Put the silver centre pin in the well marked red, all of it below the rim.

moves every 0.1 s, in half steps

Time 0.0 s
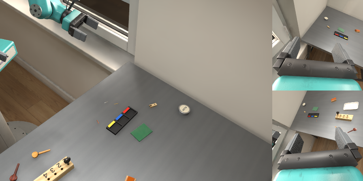C546 R410631383588547490478522405094 L465652472589530466465498406094

hold
L503504490500496502500
L507508476500490504500
L514514461500482506500
L519520449500474508500
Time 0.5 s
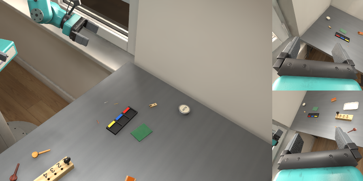C546 R410631383588547490478522405094 L467655466591533475475497403094

L522524437500470508500
L522528431499468510500
L522530427499466512500
L522530427501466512460
L522532427501466510460
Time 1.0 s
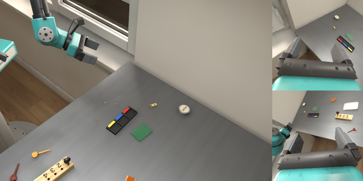C546 R410631383588547490478522405094 L473662446591542504507496400083

L522532431499466510460
L524536431499466512463
L522538431499466512500
L522540433499468510500
L520542435497468510500
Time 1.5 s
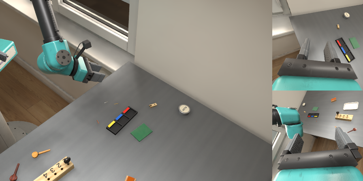C546 R410631383588547490478522405094 L479673427580551532538497408042

L518546441497468510500
L515544451499472510500
L512536463500478508500
L509526477500484504500
L505518488500492502500
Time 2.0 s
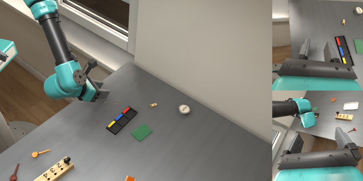C546 R410631383588547490478522405094 L483682417567556548558500418042

hold
L500500500
hold
L500500500500500500467
L506506500
L514514501
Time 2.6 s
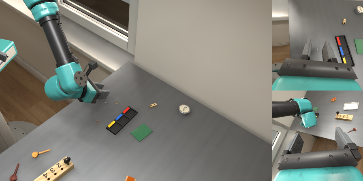C546 R410631383588547490478522405094 L483683416567557548558500419027

L516524501
L516532499
L512534499
L506528500
L502520500
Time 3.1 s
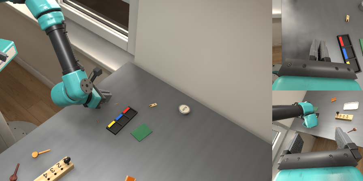C546 R410631383588547490478522405094 L487691416567557548558500419008

L502516500
L500512500
L500510500
L500508500
hold
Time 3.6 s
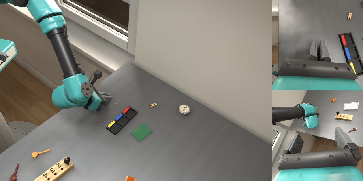C546 R410631383588547490478522405094 L487694416567556548558500419007

hold
L500504502500500502497
hold
hold
L500504502500500500497
hold
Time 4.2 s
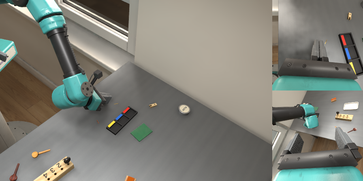C546 R410631383588547490478522405094 L487694416567556548558500419000

hold
L500504500
L500502500
hold
hold
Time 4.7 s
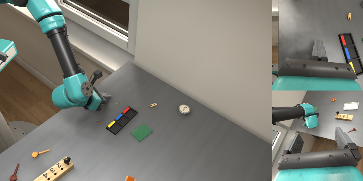C546 R410631383588547490478522405094 L487694416567557548558500419000

L500500500
hold
hold
hold
hold
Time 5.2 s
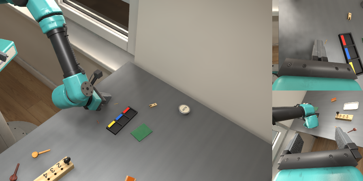C546 R410631383588547490478522405094 L487693416567557548558500419000

L500488500500500500530
L500478500
L500482500
hold
hold
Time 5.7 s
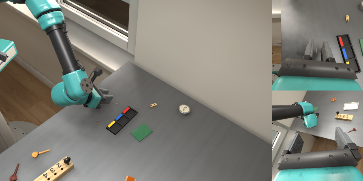C546 R410631383588547490478522405094 L487690416567557548558500419029

hold
hold
hold
L500502500500494500478
L500504500500488500500
L502506500500484500500
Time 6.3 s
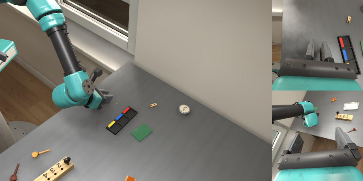C546 R410631383588547490478522405094 L487691416564557552563500422015

L502506500500482500500
L500506502500484500500
L500506502500488500500
L500510500
L500512500
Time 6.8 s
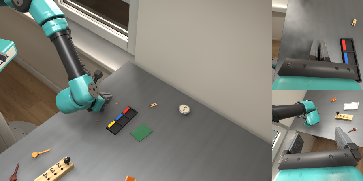C546 R410631383588547490478522405094 L487693417558557558571500429006

L500510500
L500508500
L500506500
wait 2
L500506500500500500497
hold
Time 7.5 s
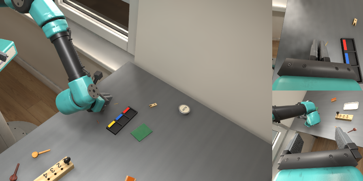C546 R410631383588547490478522405094 L487694416559556558571499429003

hold
L500506502500500502500
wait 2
L500502502
L500494502
L502482500
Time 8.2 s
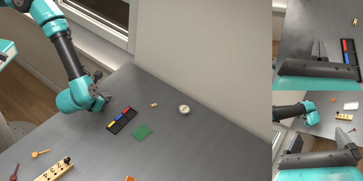C546 R410631383588547490478522405094 L487693417558557558571500429000

L502472498
L502472498
L504476498
L504484496
hold
